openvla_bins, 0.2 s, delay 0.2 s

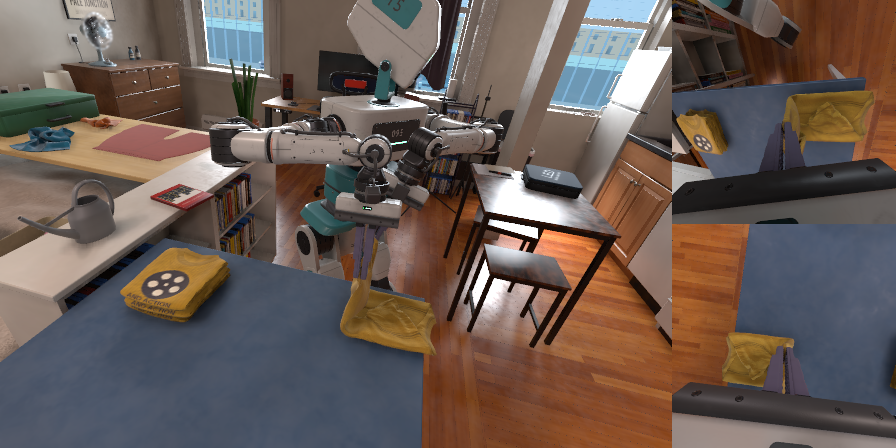R 54 104 718, -9 94 34, -97 -15 18, 5. L 95 34 844, -42 84 35, 89 45 1, 4. Base. Camera 1442, 9 -86 -51

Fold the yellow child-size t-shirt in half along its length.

125 125 132 128 128 128 7 124 125 131 128 128 128 8 133 128 128
